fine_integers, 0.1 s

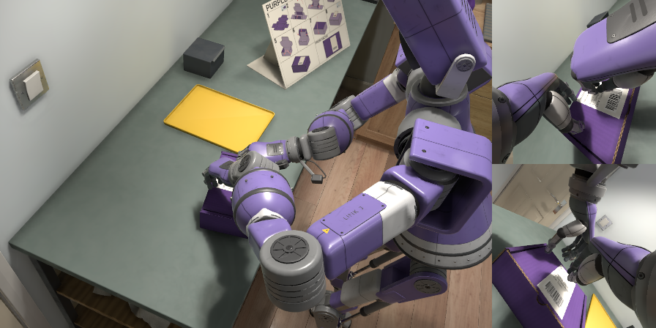R 409 84 126, 49 -2 -87, 78 46 42, 0, tips 15 41 125, 21 53 126, 4 51 125, -12 51 122. L 436 145 114, 4 -3 -100, -87 50 -5, 47, tips 15 -16 125, 21 -78 125, 4 -78 125, -13 -78 122. Base. Camera 214 795 994, 17 -64 -75, -93 -35 8
40850,8400,12554,13918,22886,3413,0,1517,4099,12472,2117,5253,12584,381,5053,12541,-1202,5133,12170,43576,14481,11375,-15608,27024,-644,4701,1478,-1580,12460,2080,-7759,12520,375,-7804,12488,-1287,-7804,12171,0,0,0

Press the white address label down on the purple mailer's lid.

41952,8643,12153,13537,24622,2803,0,1717,6052,11612,2017,4051,12077,479,4493,12238,-1203,5199,12170,42708,15729,11448,-17734,25650,-593,4718,1493,-1595,12423,2077,-7766,12517,371,-7811,12484,-1284,-7810,12167,2,-4,-1
